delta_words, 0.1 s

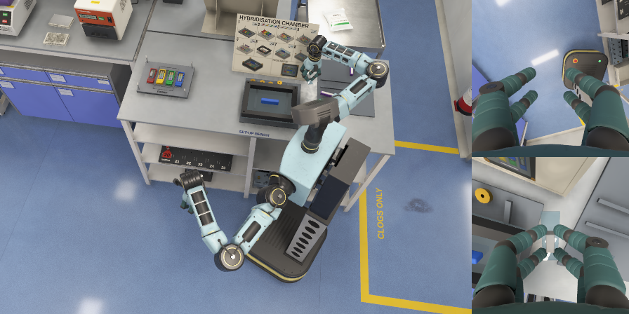R 417 1550 1334, 0 100 0, 98 0 21, 7, tips 19 -12 131, 19 12 131, -19 12 130, -19 -12 130. L -126 1498 608, 0 100 0, 54 0 84, 38, tips 19 27 131, 19 -27 131, -19 -27 131, -19 27 131. Base. Camera 1660, 2 88 48, 100 -3 0

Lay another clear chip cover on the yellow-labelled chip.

R left 2 away 1 tipaway 0 close 7t500504499i500495498m500496499r500503499 L left 2 down 1 away 1 tipaway 0 close 1i500499500m500499500r500500500 B544526543
